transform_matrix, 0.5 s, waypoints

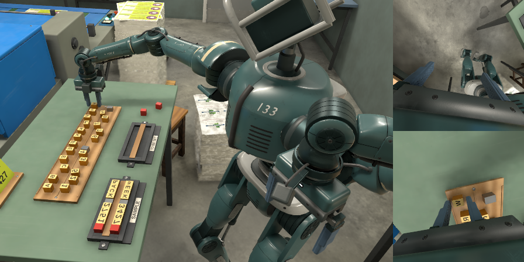R 365 -689 918, 0 0 -100, -83 56 0, 36. L 223 273 1192, 0 0 -100, 0 -100 0, 110. Base. Camera 548 459 1639, -41 -67 -62, -87 50 4
right matrix: -0.560 -0.829 -0.003 0.365 -0.829 0.560 0.002 -0.689 0.000 0.003 -1.000 0.918; gripper: 0.036
left matrix: 1.000 0.001 0.001 0.223 0.001 -1.000 -0.001 0.273 0.001 0.001 -1.000 1.192; gripper: 0.110
base: 0.000 0.000 0.000

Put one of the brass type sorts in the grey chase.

right matrix: -0.560 -0.829 -0.010 0.364 -0.829 0.560 -0.003 -0.688 0.008 0.007 -1.000 0.918; gripper: 0.015
